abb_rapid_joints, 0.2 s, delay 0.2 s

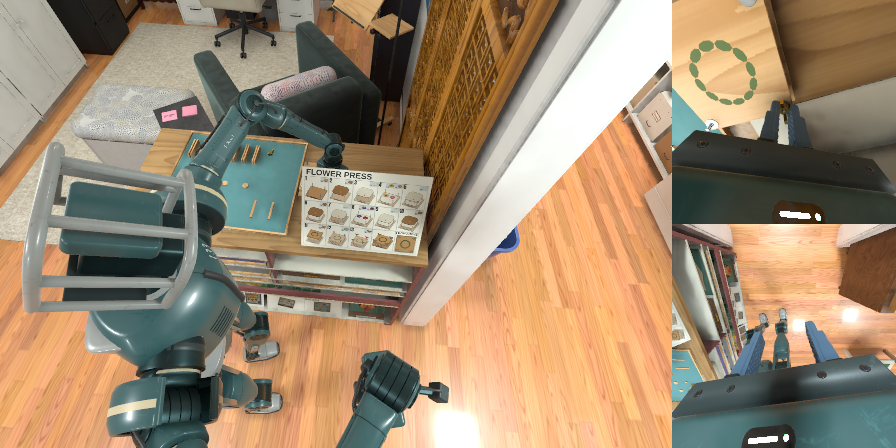R joints 132 51 -112 103 -62 96 49, 421 -245 1243, 0 0 -100, -1 -100 0, 58. L joints -65 121 23 78 122 -52 -136, 442 491 933, -2 -6 -100, 71 -70 3, 13. Torso joints 497. Base. Camera 330 -289 1952, 9 51 -85, 99 -15 1
T_ROB_R: MoveAbsJ [132.2,50.7,-111.6,102.9,-62.3,96.1,49.3], vmax, fine, tool0;
T_ROB_R: g_MoveTo 57.9;
T_ROB_L: MoveAbsJ [-65.3,120.9,23.0,77.9,121.9,-51.6,-136.0], vmax, fine, tool0;
T_ROB_L: g_MoveTo 13.0;
Set_torso [496.7];
Set_base [0.0,0.0,0.0];

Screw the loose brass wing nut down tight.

T_ROB_R: MoveAbsJ [132.3,50.7,-111.5,102.7,-62.2,96.3,49.3], vmax, fine, tool0;
T_ROB_L: MoveAbsJ [-64.3,121.4,21.5,78.2,122.9,-51.0,-140.8], vmax, fine, tool0;
T_ROB_L: g_MoveTo 40.0;
Set_torso [495.3];
Set_base [-0.2,-0.1,0.0];
